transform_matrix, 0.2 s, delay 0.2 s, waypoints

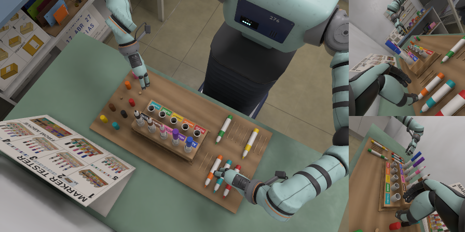R 468 -247 154, 4 3 -100, 59 80 5, 30, tips 12 19 104, 17 61 105, 3 61 106. L 597 157 113, 1 -17 -98, -5 98 -17, 27, tips 12 -19 105, 17 -59 105, 3 -59 105. Base. Camera 747 77 922, -28 -20 -94, -54 84 -2
right matrix: -0.804 0.594 0.036 0.468 0.595 0.803 0.034 -0.247 -0.009 0.049 -0.999 0.154; gripper: 0.030; thumb: 0.012 0.019 0.104; index: 0.017 0.061 0.105; middle: 0.003 0.061 0.106
left matrix: -0.999 -0.050 0.008 0.597 -0.051 0.984 -0.173 0.157 0.001 -0.174 -0.985 0.113; gripper: 0.027; thumb: 0.012 -0.019 0.105; index: 0.017 -0.059 0.105; middle: 0.003 -0.059 0.105
base: 0.000 0.000 0.000

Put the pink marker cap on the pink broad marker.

right matrix: -0.824 0.566 0.021 0.448 0.566 0.824 0.024 -0.284 -0.004 0.032 -0.999 0.128; gripper: 0.029; thumb: 0.012 0.018 0.105; index: 0.018 0.060 0.105
left matrix: -0.999 -0.051 0.008 0.597 -0.051 0.984 -0.172 0.158 0.001 -0.173 -0.985 0.112; gripper: 0.026
